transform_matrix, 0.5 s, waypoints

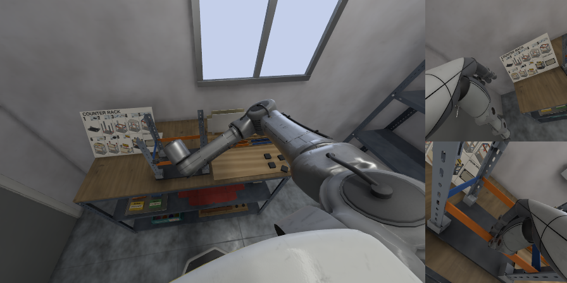R 594 -36 992, 1 0 -100, 99 -16 1, 0, tips 17 43 134, 25 58 136, 6 57 135, -11 55 131. L 537 442 1433, 0 0 -100, -100 0 0, 104, tips 9 10 133, 25 -112 135, 7 -113 135, -11 -113 131. Base. Head -23 47. Camera 130 -29 1600, 63 -27 -73, -39 -92 0
right matrix: 0.160 0.987 0.013 0.594 0.987 -0.160 0.000 -0.036 0.002 0.013 -1.000 0.992; gripper: 0.000; thumb: 0.017 0.043 0.134; index: 0.025 0.058 0.136; middle: 0.006 0.057 0.135; ring: -0.011 0.055 0.131
left matrix: 0.000 -1.000 -0.003 0.537 -1.000 0.000 -0.002 0.442 0.002 0.003 -1.000 1.433; gripper: 0.104; thumb: 0.009 0.010 0.133; index: 0.025 -0.112 0.135; middle: 0.007 -0.113 0.135; ring: -0.011 -0.113 0.131
base: 0.000 0.000 0.000
head: -0.398 0.819

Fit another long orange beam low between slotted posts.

right matrix: 0.159 0.987 0.012 0.597 0.987 -0.160 0.000 -0.037 0.002 0.012 -1.000 0.979; thumb: 0.015 0.055 0.130; index: 0.024 0.051 0.133; middle: 0.006 0.055 0.134; ring: -0.011 0.053 0.130
head: -0.400 0.820
